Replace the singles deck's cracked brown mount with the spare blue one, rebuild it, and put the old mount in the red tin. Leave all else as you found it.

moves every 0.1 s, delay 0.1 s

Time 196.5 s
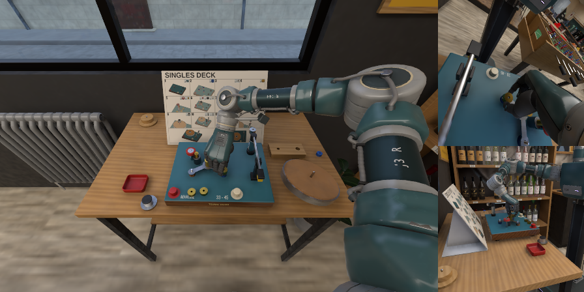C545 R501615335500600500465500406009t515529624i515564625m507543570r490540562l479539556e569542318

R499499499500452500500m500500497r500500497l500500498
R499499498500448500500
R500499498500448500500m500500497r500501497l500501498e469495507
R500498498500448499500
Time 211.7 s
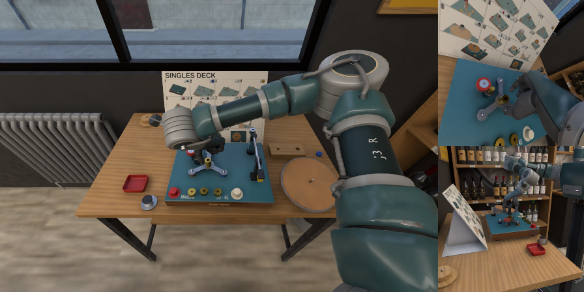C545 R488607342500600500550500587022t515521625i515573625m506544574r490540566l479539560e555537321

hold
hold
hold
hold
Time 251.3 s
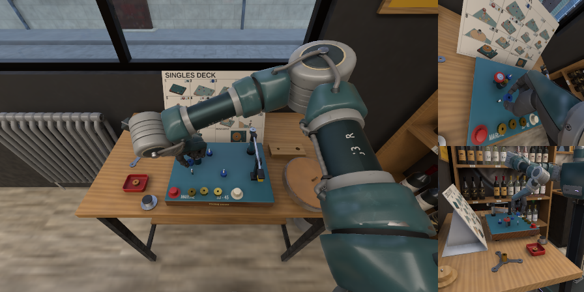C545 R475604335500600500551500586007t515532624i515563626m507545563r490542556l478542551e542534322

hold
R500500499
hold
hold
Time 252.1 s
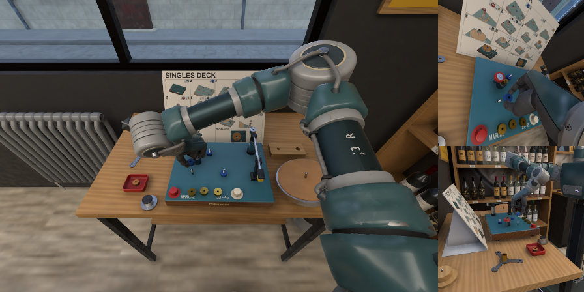C545 R476604335500600500551500586007t515532624i515563626m507545563r490542556l478542551e542534322

hold
hold
hold
hold
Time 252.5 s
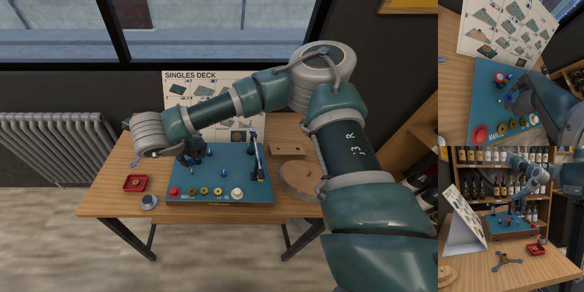C545 R476604335500600500551500586007t515532624i515563626m507545563r490542556l478542551e542534322

hold
hold
R499507499
R498514499
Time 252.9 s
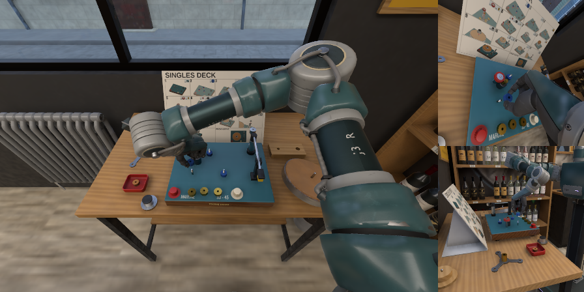C545 R475605335500600500551500586007t515532624i515563626m507545563r490542556l478542551e541535323

R499516499
R499512499
R499507498
hold
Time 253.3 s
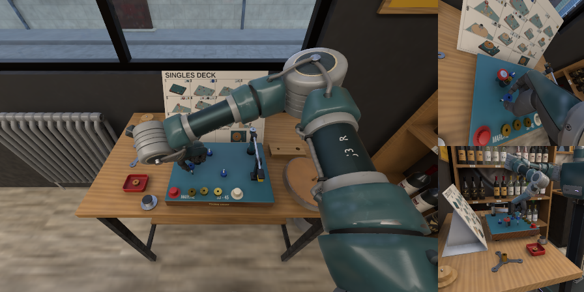C545 R475611335500600500551500586007t515532624i515563626m507545563r490542556l478542551e540538323

hold
hold
hold
R500500499
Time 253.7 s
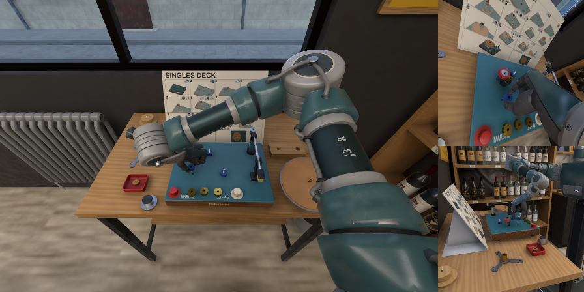C545 R475611335500600500551500586007t515532624i515563626m507545563r490542556l478542551e540538323

R500501499
R500502500
R500503500
R500503499
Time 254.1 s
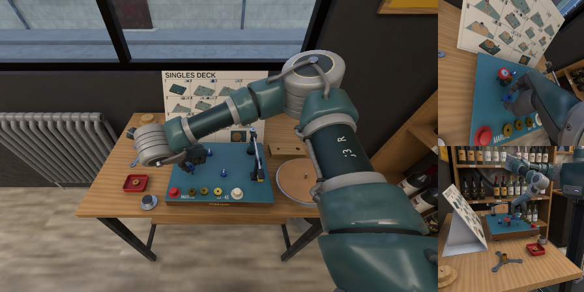C545 R475612335500600500551500586007t515532624i515563626m507545563r490542556l478542551e540538323

R499504498
R499505498
R499505499
R500505499
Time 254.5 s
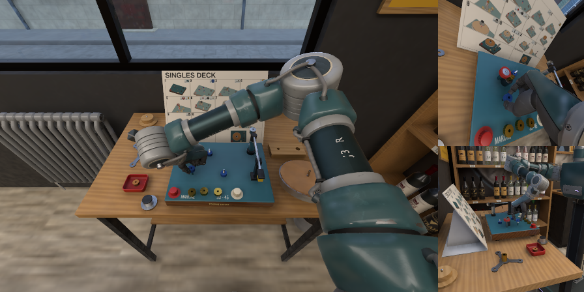C545 R475614335500600500551500586007t515532624i515563626m507545563r490542556l478542551e540539324

R500505499
R499505499
R499504499
R499504499
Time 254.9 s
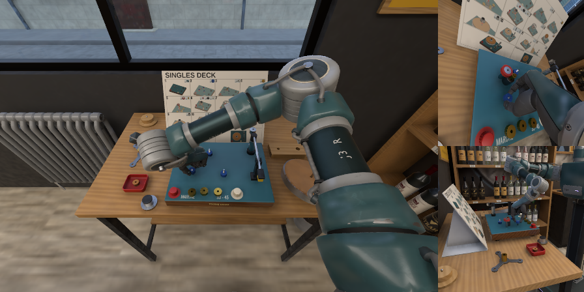C545 R475616335500600500551500586007t515532624i515563626m507545563r490542556l478542551e540541324

R500505499
R500505499
R500505499
R499505499
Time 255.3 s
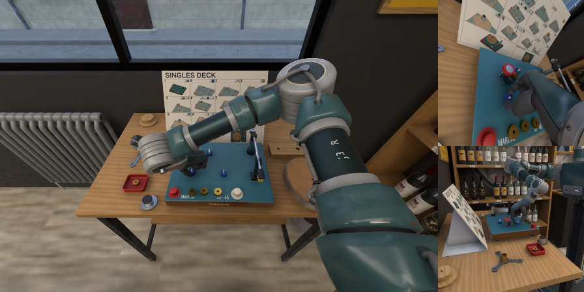C545 R475618335500600500551500586007t515532624i515563626m507545563r490542556l478542551e539542324

hold
hold
hold
hold
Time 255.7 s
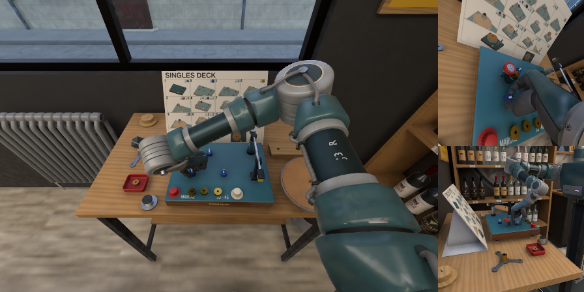C545 R475619335500600500551500586007t515532624i515563626m507545563r490542556l478542551e539542324

hold
hold
hold
hold
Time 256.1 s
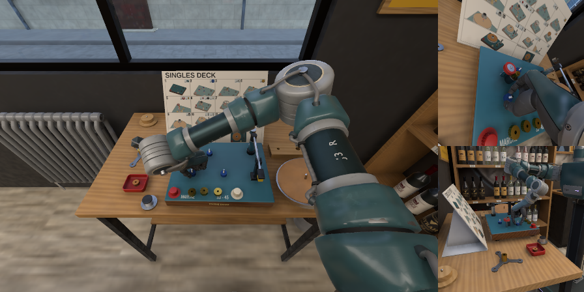C545 R475619335500600500551500586007t515532624i515563626m507545563r490542556l478542551e539542324

hold
hold
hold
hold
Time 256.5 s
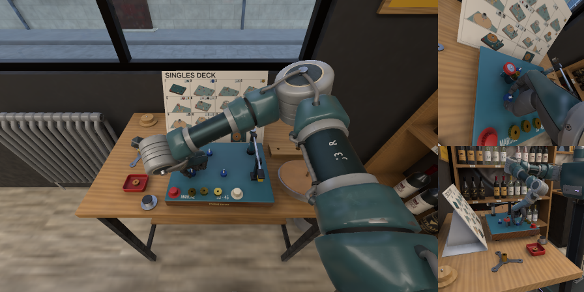C545 R475619335500600500551500586007t515532624i515563626m507545563r490542556l478542551e539542324

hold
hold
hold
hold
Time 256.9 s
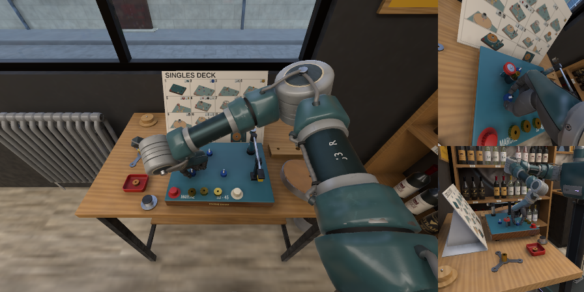C545 R475619335500600500551500586007t515532624i515563626m507545563r490542556l478542551e539542324

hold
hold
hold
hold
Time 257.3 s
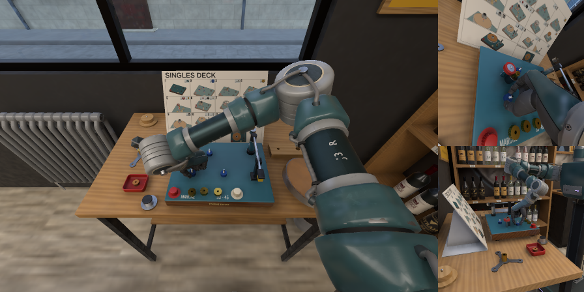C545 R475619335500600500551500586007t515532624i515563626m507545563r490542556l478542551e539542324

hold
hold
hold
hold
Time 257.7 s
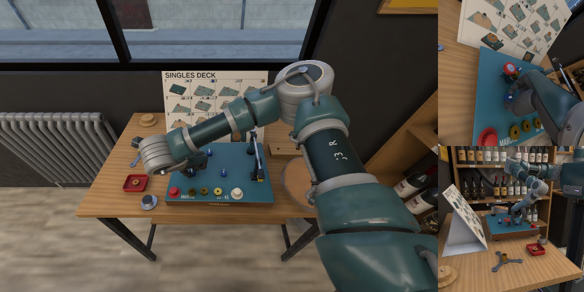C545 R475619335500600500551500586007t515532624i515563626m507545563r490542556l478542551e539542324

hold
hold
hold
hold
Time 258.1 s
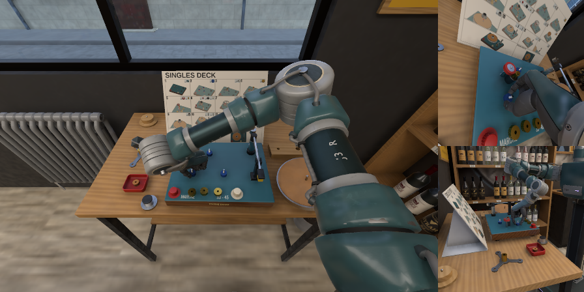C545 R475619335500600500551500586007t515532624i515563626m507545563r490542556l478542551e539542324

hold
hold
Rt501504499i501494498
Rt500501500i500499500
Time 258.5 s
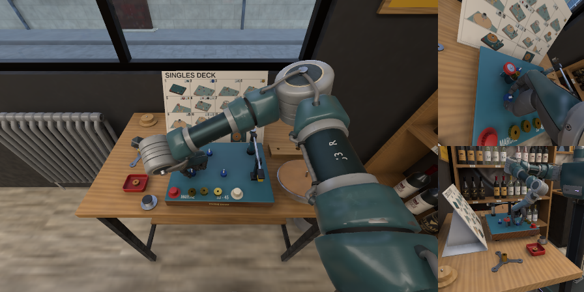C545 R475619335500600500551500586007t515532624i515563626m507545563r490542556l478542551e539542324

Rt500499500i500501500
Rt500499500i500502500
Rt500498500i500502500
Rt500498500i500503500
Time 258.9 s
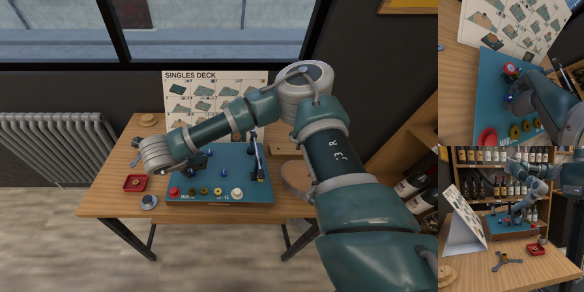C545 R475619335500600500551500586010t515530625i515565626m507545563r490542556l478542551e539542324

Rt500493500i500507500m500500502r500499502l500499502
Rt500492500i500507500m500500506r500499504l500499503
Rt500494500l501497504
Rm500500506r500499506l501499505
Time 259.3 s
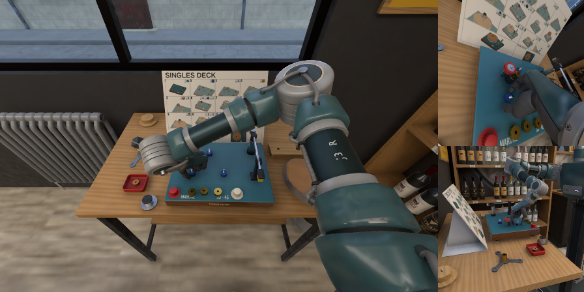C545 R475619335500600500551500586020t515523625i515572626m507544567r490541559l478540553e539543324

Rm500499505
Rm500499505r500500504l500500503
Rr500500502
Rr500500502l500500502
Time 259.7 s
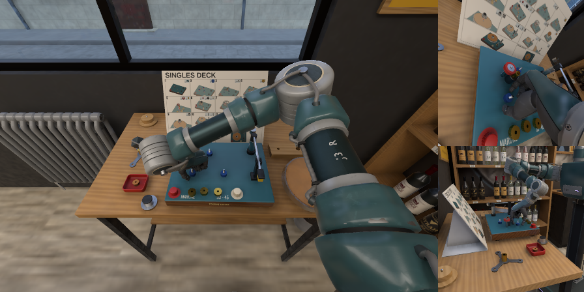C545 R475619335500600500551500586021t515521625i515573626m507543573r490540564l478539558e539542324

R500496498l501500501
R500491498
R499486499
R499482499
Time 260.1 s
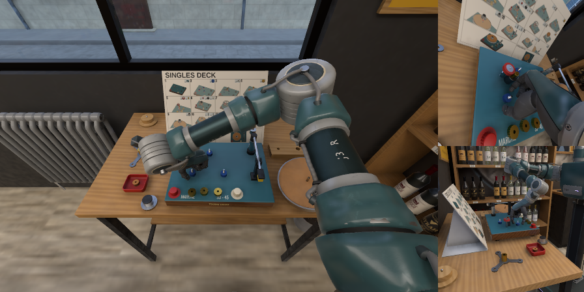C545 R475617335500600500551500586022t515521625i515573626m507543574r490540566l479539559e540541324

R498479500
R495476502500497500500
R487478506500494499500
R474484514500490499500
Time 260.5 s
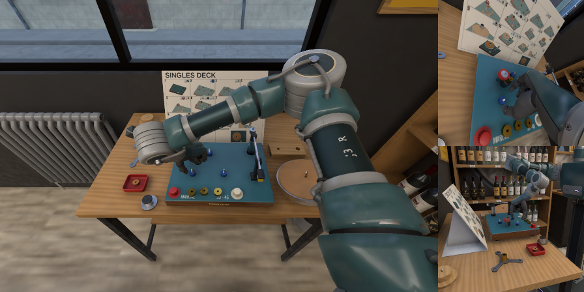C545 R474608336500600500548500588022t515521625i515573626m507543574r490540566l479539559e540536323

R463494521500487500500
R458503524500484500500
R457511525501483500500
R457515525501483500500
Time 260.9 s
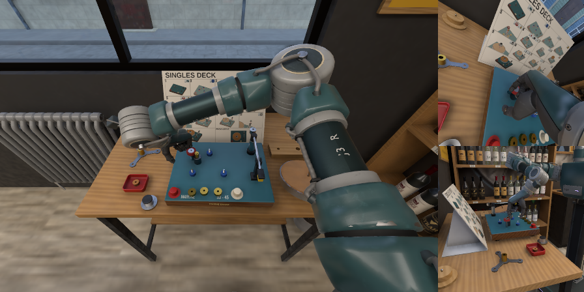C545 R459606345501600499530500595022t515521625i515573626m507543574r490540566l479539559e530537323

R457517525500483501500
R457517524500483501500
R458517525501482501500
R457518524501482501500
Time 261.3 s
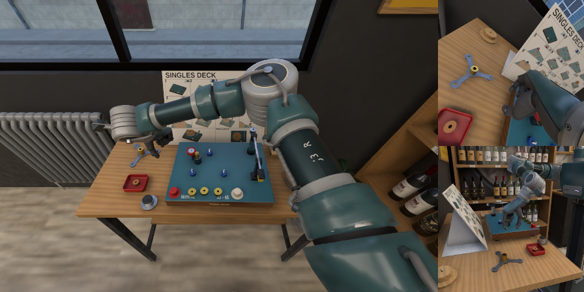C545 R441613356501600499505501600022t515521625i515573626m507543574r490540566l479539559e518544322

R459517523501483501500
R462515521501485501500e471527493
R468512518501488501500e475529493
R476511514501490500500
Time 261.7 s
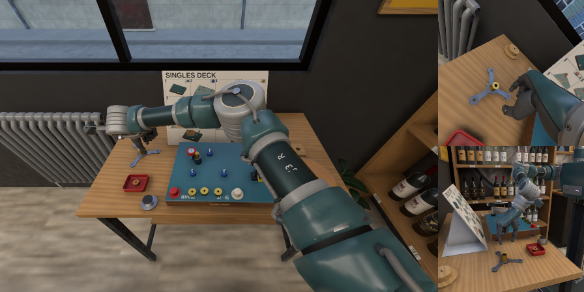C545 R424621366501600499482501598022t515521625i515573626m507543574r490540566l479539559e507555319

R484508509501493500500e485523493
R492502504e494516496
R498502500501499501500e498508499
hold
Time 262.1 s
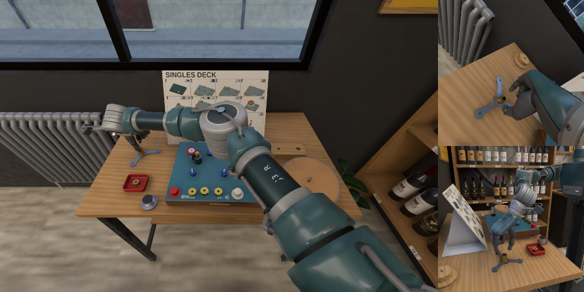C545 R418622369501600500474501597022t515521625i515573626m507543574r490540566l479539559e503560317

R501500499
hold
hold
hold
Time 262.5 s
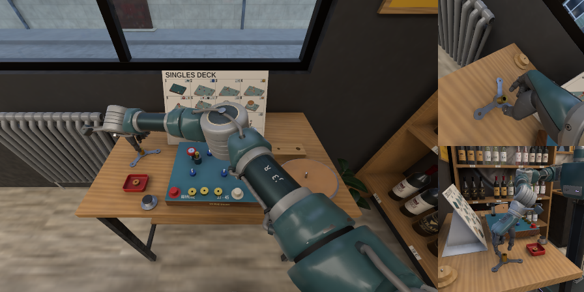C545 R418622369500600500474500596022t515521625i515573626m507543574r490540566l479539559e503560317

hold
hold
hold
hold
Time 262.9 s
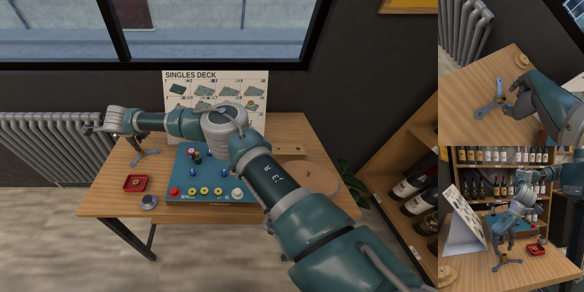C545 R418622369500600500474500596022t515521625i515573626m507543574r490540566l479539559e503560317

hold
hold
hold
hold
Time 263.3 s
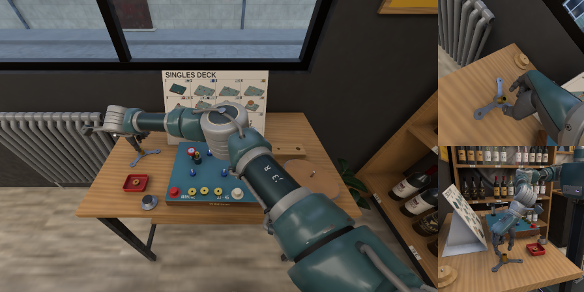C545 R418622369500600500474500596022t515521625i515573626m507543574r490540566l479539559e503560317

hold
hold
hold
hold
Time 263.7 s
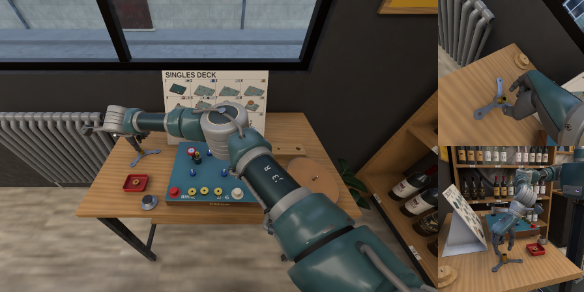C545 R418622369500600500474500596022t515521625i515573626m507543574r490540566l479539559e503560317

hold
hold
R500505498t501502500i500498500
R499510498t501506500i500494500e496512498
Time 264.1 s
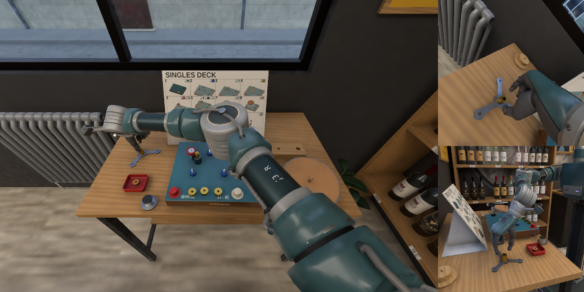C545 R418622369500600500474500596021t515521625i515573626m507543574r490540566l479539559e503560317

R499514498t500506500e497518497
R499514498t500505500i500494500e498520496
R500512498t500505500i500494500e497516497
R500509497t500505500i500494500e497511498
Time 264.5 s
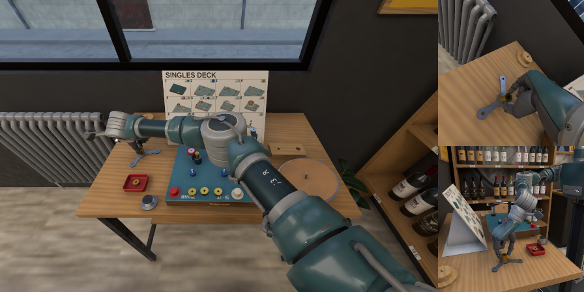C545 R418628369500600500474500597012t515528625i515566626m507543574r490540566l479539559e503568316

R500504498i500493500e497507499
Rt500505500i500499500
Rt500505499i501493498
Rt501510497i502488496m500500497r500500497l500500498
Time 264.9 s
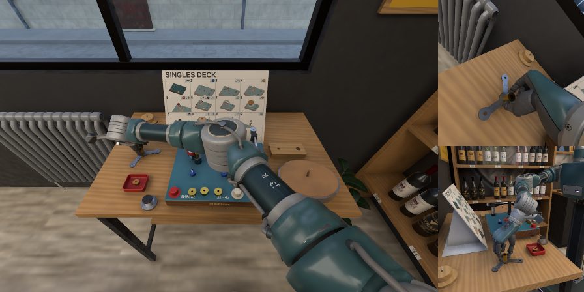C545 R418630369500600500474500597007t515531625i515563626m507543574r490540566l479539559e503569316

Rt501514495i503483494
Rm500500497r500500497l501500497
Rt501515495i502483494m500500497r500500497
Ri502484495m500500497l501501498
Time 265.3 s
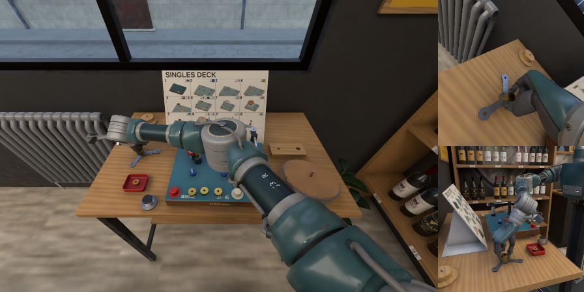C545 R418630369500600500474500597006t515532624i516562626m507544571r490540563l479539557e503569316

Rm500500497r500500497l500500498
hold
Rm500500497r500501497l500500498
hold
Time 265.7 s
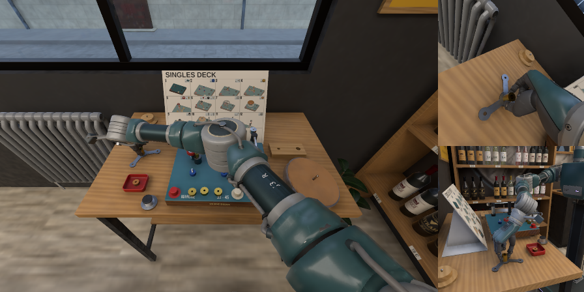C545 R418630369500600500474500596006t515532624i515562626m507544568r490540560l479539554e503569316

Rm500500497r500501497l500501498
hold
Rm500501498r500501498
Rt502515496m500501498l500501499
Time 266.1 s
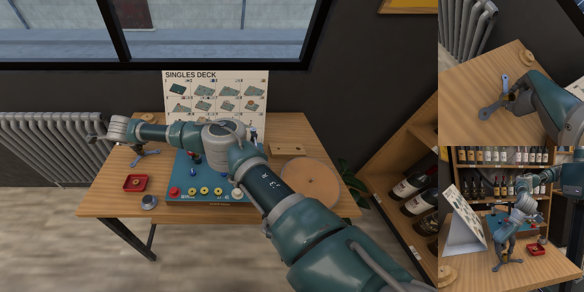C545 R418630369500600500474500597006t515532624i515562626m507544564r490541557l478540552e503569316

hold
Rr500502499l500501499
hold
hold
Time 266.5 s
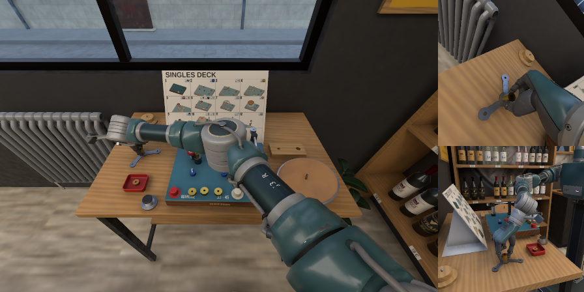C545 R418630369500600500474500597006t515532625i515562626m507545563r490543556l478541551e503569316

R501498499
R501495498
R502488498500501500500
R504480498500502500500
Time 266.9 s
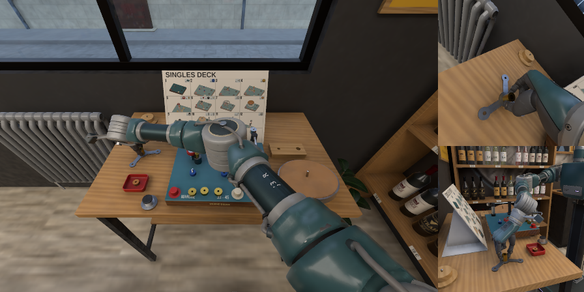C545 R418629368500600500474500597007t515531625i515561626m507545563r490543556l478542551e504568316

R513474495500504500500
R523473490500507500500
R534472487500510500500
R539471484500511500500
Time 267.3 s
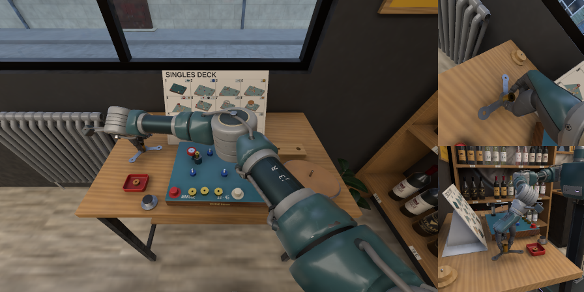C545 R425619366500600500481500598006t516531625i515561626m507545563r490543556l478542551e513561321

R541470483500512500500
R541470483499513500500
R542472483499513499500
R543475483499513499500
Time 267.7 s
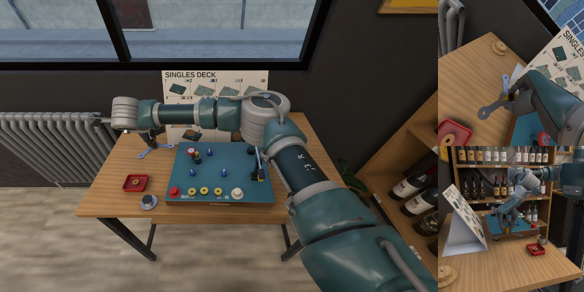C545 R442606360499600501499499600006t516531625i515561626m507545563r490543556l478542551e528554324

R545481482499514499500e533494502
R547486481499515500500
R548490480500515500500
R548492480500515499500e534486497
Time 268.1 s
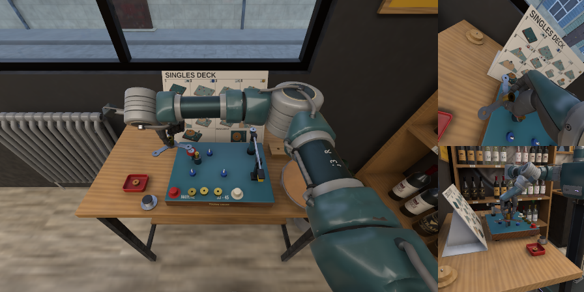C545 R462599352499600500520500598006t516531625i515561626m507545563r490543556l478542551e543552325

R548492480499515499500e533472494
R547493481499514499500e532462490
R541500484499512499500e526469490
R531509487499510499500e519484493
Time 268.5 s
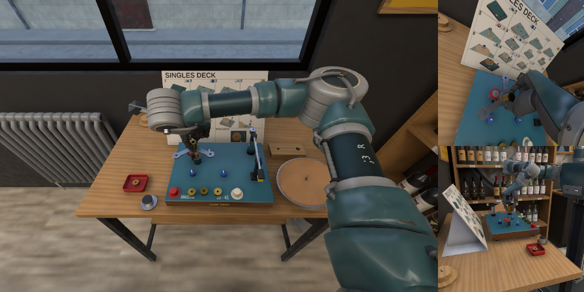C545 R482597345500600501539499592006t516531625i515561626m507545563r490543556l478542551e556539321

R517516492499506499500e510497497
R506518497
R500512498
hold
